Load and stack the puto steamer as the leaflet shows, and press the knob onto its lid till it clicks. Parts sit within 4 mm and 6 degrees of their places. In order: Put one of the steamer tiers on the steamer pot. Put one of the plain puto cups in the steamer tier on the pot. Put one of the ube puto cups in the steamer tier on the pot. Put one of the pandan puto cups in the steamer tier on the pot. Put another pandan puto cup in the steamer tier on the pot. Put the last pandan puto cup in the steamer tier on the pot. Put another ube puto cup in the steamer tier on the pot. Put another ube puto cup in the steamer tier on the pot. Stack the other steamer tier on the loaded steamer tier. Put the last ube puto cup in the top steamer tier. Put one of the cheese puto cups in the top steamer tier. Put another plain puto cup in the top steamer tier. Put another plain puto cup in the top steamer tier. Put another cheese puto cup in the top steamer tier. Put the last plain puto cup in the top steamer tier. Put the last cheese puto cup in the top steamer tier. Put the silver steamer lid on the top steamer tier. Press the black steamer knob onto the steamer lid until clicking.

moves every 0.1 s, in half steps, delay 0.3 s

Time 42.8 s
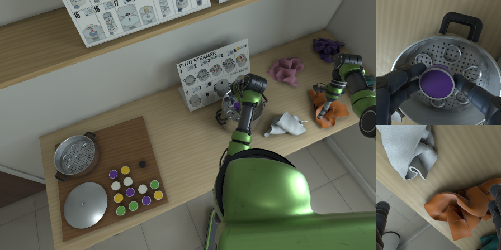C565 R654740387501600507521493598126t500425646i512574647m488574647e645658318 L553736384505599490448511585033t500526645i512476646m488475647e535703292

L580514548501508498500t500491498
L553516531501506498500t500492498i500506498m500508498
L528510516
L512504505t500493498i500505499m500507498
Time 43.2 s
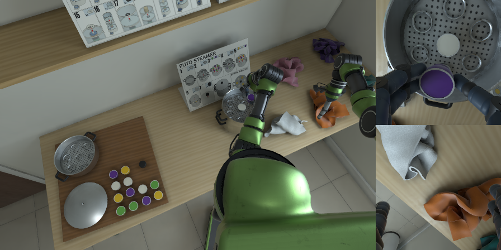C565 R654740387501600507521493598126t500425646i512574647m488574647e645658318 L571737395504599489455511589034t500526645i512476646m488475647e544695305

hold
hold
hold
hold
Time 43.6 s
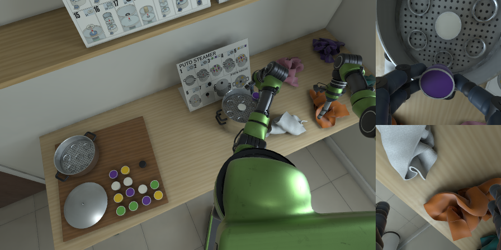C565 R654740387501600507521493598126t500425646i512574647m488574647e645658318 L577739398504599489457511589034t500526645i512476646m488475647e548692309

hold
L497498497
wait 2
L496520499
L496542502
L496570502
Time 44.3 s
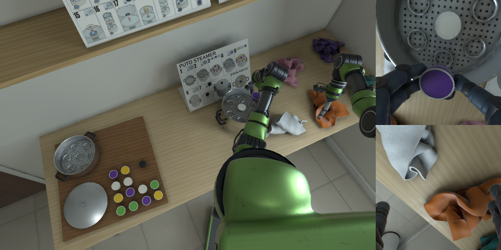C565 R654740387501600507521493598126t500425646i512574647m488574647e646658318 L576739398505599490457511590034t500526645i512476646m488475647e548692309

L497582500
L498578496
L498562496501500498500
L500538497
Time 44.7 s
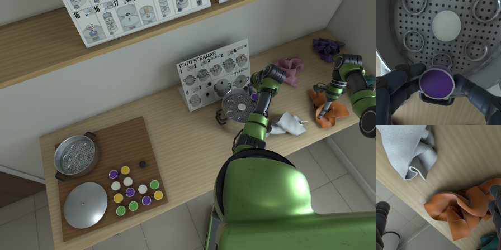C565 R654740387501600507521493598126t500425646i512574647m488574647e646658318 L576744399505599490457511589034t500526645i512476646m488475647e547692309

hold
hold
hold
Lt500492498i500507498m500509497
